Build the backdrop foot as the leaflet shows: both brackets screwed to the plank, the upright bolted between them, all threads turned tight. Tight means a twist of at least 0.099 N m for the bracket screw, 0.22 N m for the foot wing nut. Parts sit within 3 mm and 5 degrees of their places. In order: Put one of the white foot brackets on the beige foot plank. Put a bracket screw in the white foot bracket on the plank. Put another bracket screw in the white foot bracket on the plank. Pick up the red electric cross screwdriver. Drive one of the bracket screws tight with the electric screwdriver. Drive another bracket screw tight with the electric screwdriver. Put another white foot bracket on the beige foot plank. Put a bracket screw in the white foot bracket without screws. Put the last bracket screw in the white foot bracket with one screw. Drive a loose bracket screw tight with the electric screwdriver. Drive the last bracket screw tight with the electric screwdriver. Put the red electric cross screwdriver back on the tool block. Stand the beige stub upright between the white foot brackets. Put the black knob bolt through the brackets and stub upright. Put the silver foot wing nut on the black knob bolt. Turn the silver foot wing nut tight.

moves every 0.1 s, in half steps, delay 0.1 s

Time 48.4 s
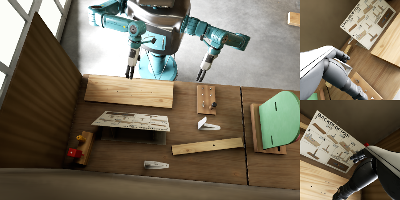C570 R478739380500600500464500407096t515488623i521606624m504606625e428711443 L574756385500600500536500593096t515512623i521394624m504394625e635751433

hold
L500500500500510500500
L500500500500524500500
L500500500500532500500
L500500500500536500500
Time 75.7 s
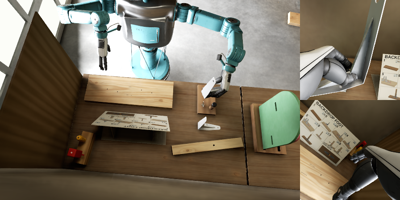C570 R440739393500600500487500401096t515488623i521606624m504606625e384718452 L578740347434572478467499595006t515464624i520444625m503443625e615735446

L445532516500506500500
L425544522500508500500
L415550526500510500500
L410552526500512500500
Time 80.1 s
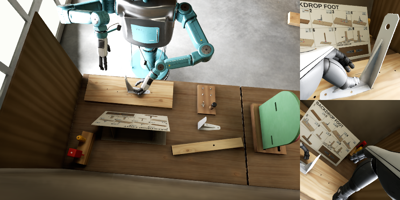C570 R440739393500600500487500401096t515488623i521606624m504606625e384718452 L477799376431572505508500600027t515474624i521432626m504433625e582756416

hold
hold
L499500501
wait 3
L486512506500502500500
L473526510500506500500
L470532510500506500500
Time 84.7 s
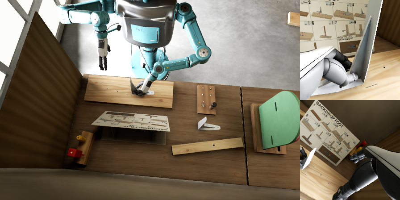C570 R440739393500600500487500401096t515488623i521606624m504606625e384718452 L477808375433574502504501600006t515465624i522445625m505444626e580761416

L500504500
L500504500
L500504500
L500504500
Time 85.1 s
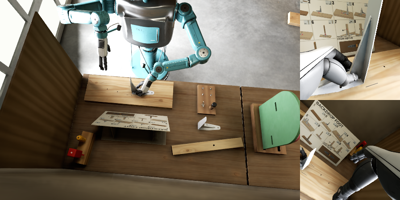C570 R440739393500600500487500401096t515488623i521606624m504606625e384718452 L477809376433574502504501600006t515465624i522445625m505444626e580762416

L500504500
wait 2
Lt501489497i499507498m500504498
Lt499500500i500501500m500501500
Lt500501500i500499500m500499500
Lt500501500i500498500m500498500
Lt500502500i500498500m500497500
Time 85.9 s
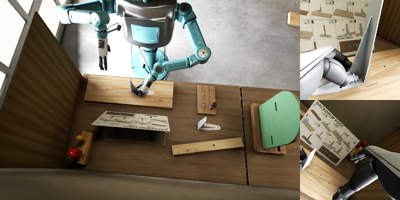C570 R440739393500600500487500401096t515488623i521606624m504606625e384718452 L477809375433574502504501600010t516468625i522443626m505442626e580762416

Lt500502500i500497500m500497500
Lt500508500i500491500m500491500
Lt500506500m500493500
Lt500503500
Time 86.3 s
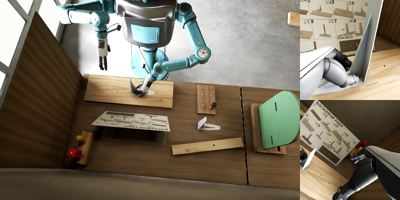C570 R440739393500600500487500401096t515488623i521606624m504606625e384718452 L477809376433574502504501600023t515473625i522436626m504435626e580762416

hold
hold
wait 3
L513470499
L527438498
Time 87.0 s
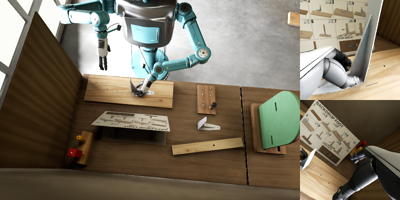C570 R440739393500600500487500401096t515488623i521606624m504606625e384718452 L477809376433574503504501600025t515473625i522434626m504434626e581761416

L547422498e547442515
L559422497e555440524
L555438496e548452525
L541458496
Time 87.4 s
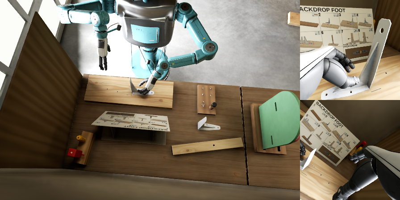C570 R440739393500600500487500401096t515488623i521606624m504606625e384718452 L486794375433574502504501600025t515473625i522434626m504434626e589752419

L521478498
hold
hold
hold
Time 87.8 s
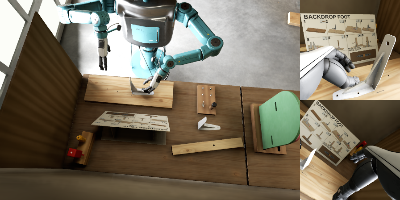C570 R440739393500600500487500401096t515488623i521606624m504606625e384718452 L491789375433574502504501600025t515473625i522434626m504434626e594748422

Lt500501500i500498500m500501499
Lt499509502i498488502m500509493
Lt499523502i496474502m501519477
Lt500532500i496467499m501520462
Lt500530497i495473496m501514461
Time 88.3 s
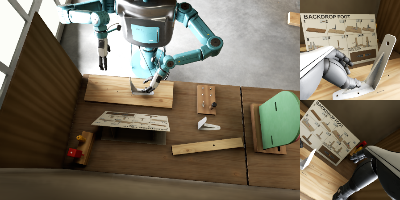C570 R440739393500600500487500401096t515488623i521606624m504606625e384718452 L491789375433574502504501600041t515487627i519415629m505448611e594748422

Lt501520496m501504472
hold
Lm501500494
hold
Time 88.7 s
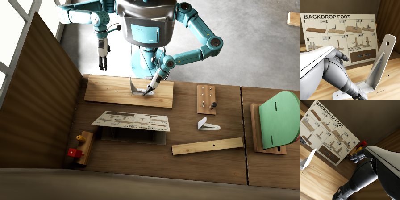C570 R440739393500600500487500401096t515488623i521606624m504606625e384718452 L491789375433574502504501600071t515512623i515395624m506456576e594748422

Lm500500499
hold
L508502500499502499500t500491502i500509502
L537506500494512494500t499486502i500514502
L565510503493520490500t500485500i500516498
L588514505490526487500t500488496i500511493
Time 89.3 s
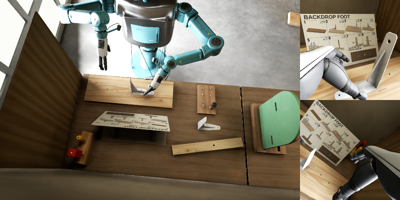C570 R440739393500600500487500401096t515488623i521606624m504606625e384718452 L494789375434575503508502600061t516506625i515403626m506456575e596748424

L600516507489530483500t500491491i500510486
L605516505489532483500t500488484i501511485e554478556
L602518505489532483500t500491486i501511489e545490554
L602518505486532483500t501489490i501510495e543504554
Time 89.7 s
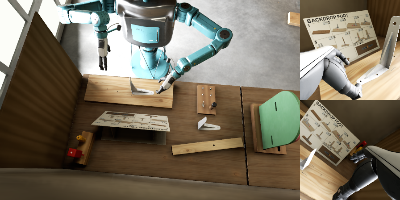C570 R440739393500600500487500401096t515488623i521606624m504606625e384718452 L518793376446583510532509594033t516487613i516422610m506456575e611744438

L602518508486534483500t501489496i501509499
L602518508489534483500t501490499i501511500
L600518507489534483500t501490499i501505500
L602518508487532482500i501505500
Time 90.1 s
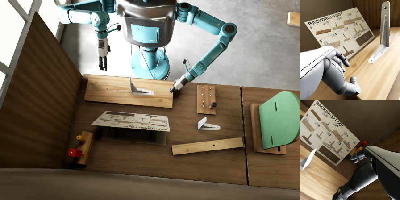C570 R440739393500600500487500401096t515488623i521606624m504606625e384718452 L541797378459590513554512583016t517476607i517434608m506456575e618748448

L602518508487532482500i501504500
L602518508489532483500t500501500i500502499
L600518507489534483500t500502499i501505498m500500498
L603518507487534482500t500501500i500501500m500500499
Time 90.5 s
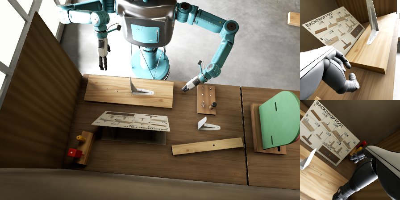C570 R440739393500600500487500401096t515488623i521606624m504606625e384718452 L561801379472595513571512569009t517470606i518437608m506456575e621749453

L602518508486532483500t501496500m500500501
L602520508487532482500t500496501m500500501
L602518508487532482500t500497499i500503499m500500499
L602520508489532483500t500501500i499500500m500500499e497496494
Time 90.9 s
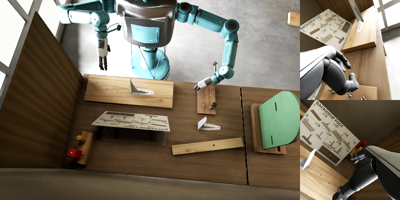C570 R440739393500600500487500401096t515488623i521606624m504606625e384718452 L584805381486599508587508549007t518469606i518438608m506457574e622750455

L595518507489528483500t500501500m500500501
L572514504491522486500t500499500i500499500m500500501
L547510504496516490500t500499500
L521504501497508494500t500499500
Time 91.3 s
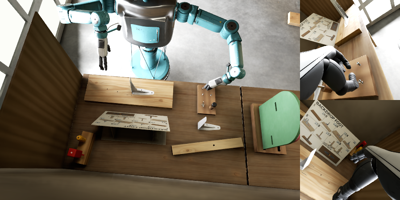C570 R440739393500600500487500401096t515488623i521606624m504606625e384718452 L603809382498600501595502530007t518469606i518438608m506457574e621750454

hold
L500500500
hold
L500506500
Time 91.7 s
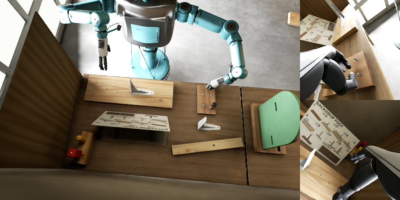C570 R440739393500600500487500401096t515488623i521606624m504606625e384718452 L606809382500600500596500527006t518468606i518439607m506457574e621750454

L499524499
L497538497
L497536497
L499526499
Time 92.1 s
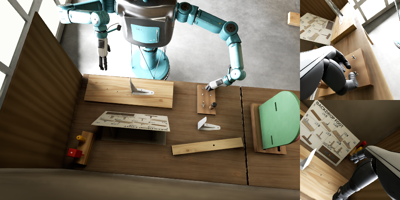C570 R440739393500600500487500401096t515488623i521606624m504606625e384718452 L606815382500600500596500527006t518468606i518439607m506457574e620751453

hold
L500504500
L500500500
hold
Lt500496500i500503500
Lt500495500i500505500
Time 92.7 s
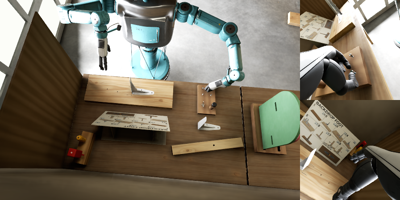C570 R440739393500600500487500401096t515488623i521606624m504606625e384718452 L606817382500600500596500527006t518468606i518439607m506457574e620752452

hold
Li501505500
Li501505500
Lt500503500i500501500
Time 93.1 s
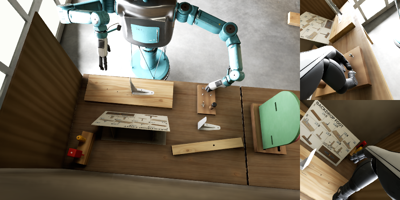C570 R440739393500600500487500401096t515488623i521606624m504606625e384718452 L606817382500600500596500527000t518464606i519444608m506457574e620752452

Lt500500498i500501498m500500499
Lt501498498i500501498m500500497
Lt501496498i501503498
Lm500500497
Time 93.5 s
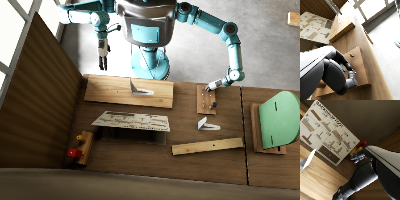C570 R440739393500600500487500401096t515488623i521606624m504606625e384718452 L606817382500600500596500527000t518464605i519445607m506457573e620752452

Lm500500497
Lt500497499i500504499m500500497
Lt500496499m500500497
L500494500t500495498i500505498m500500497
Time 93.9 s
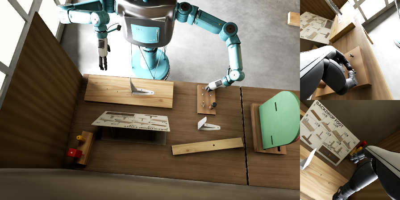C570 R440739393500600500487500401096t515488623i521606624m504606625e384718452 L606817382500600500596500527000t518464605i519445607m506456569e620752452

L500474500t500494498i501505498m500500497
L493456499500498500500i501506497m500500497
L473450499500492500500t501493497
L445456496500488500500m500499498
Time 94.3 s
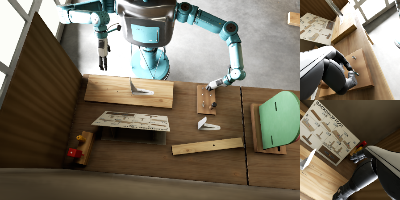C570 R440739393500600500487500401096t515488623i521606624m504606625e384718452 L605812382500600500596500527000t517464606i519446608m506456566e621751453

L418470495500482500500
L401482492500478500500
L394486491499476501500
L391488491500476503500e497492492
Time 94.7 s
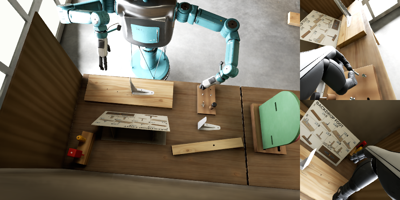C570 R440739393500600500487500401096t515488623i521606624m504606625e384718452 L586805380501600500591499541000t518464606i519446608m506455564e622749456

L392488492500476503500e493484482
L392488492499476501500e486486469
L392488492500476500500e483490466
L392488492501476501500e476490456
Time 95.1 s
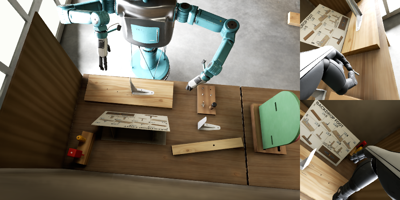C570 R440739393500600500487500401096t515488623i521606624m504606625e384718452 L566802379501600500584500555000t518464606i519446608m506455564e620747452

L392488492500476503500e469484449
L392488492499476501500
L392488492500476500500
L392488492500474500500
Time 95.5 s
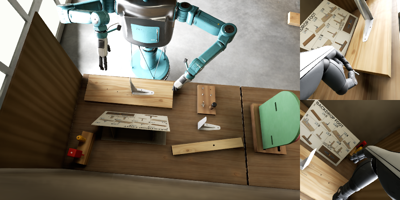C570 R440739393500600500487500401096t515488623i521606624m504606625e384718452 L543800377501600500573500569000t518464606i519446608m506455564e613744441

L392486489499474501500
L392486492499476501500e425480434
L392488492499476501500e416480437
L404496492500478500500e416486445
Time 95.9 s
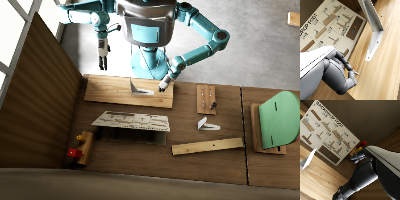C570 R440739393500600500487500401096t515488623i521606624m504606625e384718452 L519797375501600500559500581000t518464606i519446608m506455564e599741427

L434520493501484501500e436502462
L466542497499492501500
L489544500
L499532501
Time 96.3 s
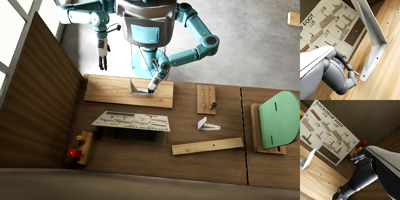C570 R440739393500600500487500401096t515488623i521606624m504606625e384718452 L504801374500600500549500587000t518464606i519446608m506455564e585741418

L500516500
hold
L500502500
hold
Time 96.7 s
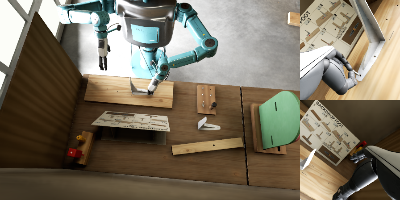C570 R440739393500600500487500401096t515488623i521606624m504606625e384718452 L504805374500600500549500587000t518464606i519446608m506455564e585743417

hold
L500504497496500499500
L500508494494500497500
L499512496
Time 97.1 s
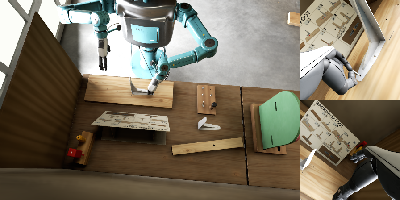C570 R440739393500600500487500401096t515488623i521606624m504606625e384718452 L504805373500600498549501587000t518464606i519446608m506455564e585743417

L500514497499498499500
L500512500
L500508500
L500506500
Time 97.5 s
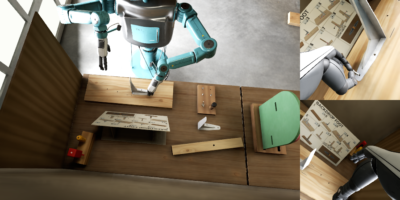C570 R440739393500600500487500401096t515488623i521606624m504606625e384718452 L504808373502600497549502587000t518464606i519446608m506455564e584745417

L501506499
hold
L501502499
L500502500
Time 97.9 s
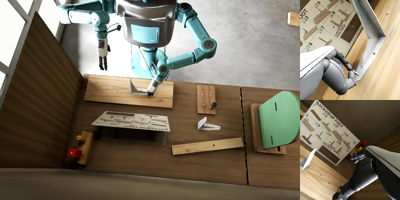C570 R440739393500600500487500401096t515488623i521606624m504606625e384718452 L504809373502600497549502587000t518464606i519446608m506455564e584746417

hold
L500504500
L500506500
L500506500
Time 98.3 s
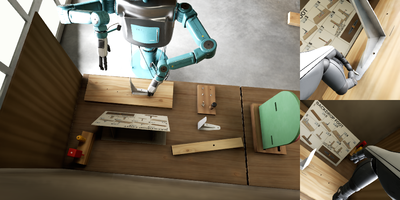C570 R440739393500600500487500401096t515488623i521606624m504606625e384718452 L504810373502600497549502587000t518464606i519446608m506455564e584746417

L500506500
hold
hold
hold
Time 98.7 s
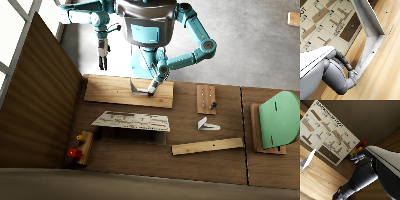C570 R440739393500600500487500401096t515488623i521606624m504606625e384718452 L504811373502600497549502587000t518464606i519446608m506455564e584747417

L500502500
L500504500
L500506500
L500506500
hold
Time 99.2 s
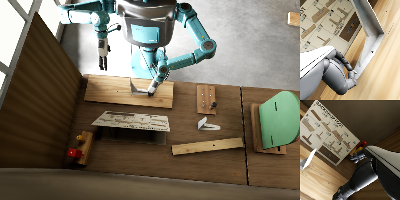C570 R440739393500600500487500401096t515488623i521606624m504606625e384718452 L504812373502600497549502587000t518464607i519446607m506455564e584747417

L499506499
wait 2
Lt500496498i500503498
Lt500500501i500501500
Lt500501500i500499500
Lt500502500i500498500
Lt500503500i499497500
Lt500503500i499496500
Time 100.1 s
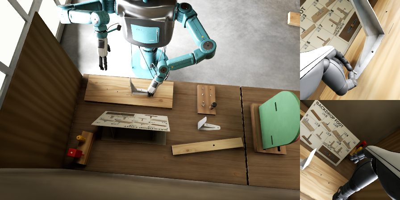C570 R440739393500600500487500401096t515488623i521606624m504606625e384718452 L504812372502600497549502587000t517466606i519445607m506456564e584747417

Lt500505501i499496500
Lt501503500m500500501
Lt501500500i499496500m500501505
Lt500498500m500500506
